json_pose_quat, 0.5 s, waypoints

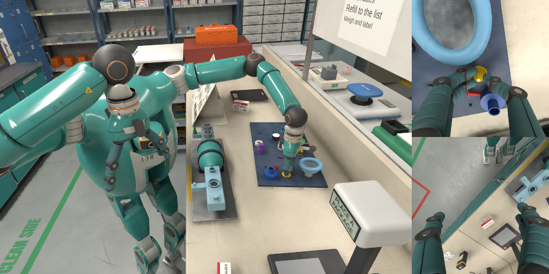R 384 -214 325, 0 0 -100, 0 100 0, 126, tips 0 -75 146, 12 74 147, -12 74 147. L 521 318 32, -1 0 -100, 31 -95 0, 8, tips 0 13 146, 12 -13 147, -12 -13 147. Base. Camera 812 -444 694, -57 61 -54, 75 66 -5
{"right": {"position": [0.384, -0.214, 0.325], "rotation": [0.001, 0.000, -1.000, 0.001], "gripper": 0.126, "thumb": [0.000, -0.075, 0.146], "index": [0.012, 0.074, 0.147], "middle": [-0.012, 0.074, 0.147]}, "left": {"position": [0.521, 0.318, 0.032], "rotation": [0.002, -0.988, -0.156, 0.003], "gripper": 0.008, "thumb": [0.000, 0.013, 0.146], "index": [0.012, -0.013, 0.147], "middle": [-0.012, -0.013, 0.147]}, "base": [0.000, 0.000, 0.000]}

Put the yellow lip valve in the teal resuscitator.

{"right": {"position": [0.384, -0.214, 0.324], "rotation": [0.000, -0.001, -1.000, -0.001]}, "left": {"gripper": 0.000, "thumb": [0.000, 0.003, 0.142], "index": [0.012, -0.007, 0.144], "middle": [-0.012, -0.007, 0.144]}, "base": [-0.001, 0.000, 0.000]}
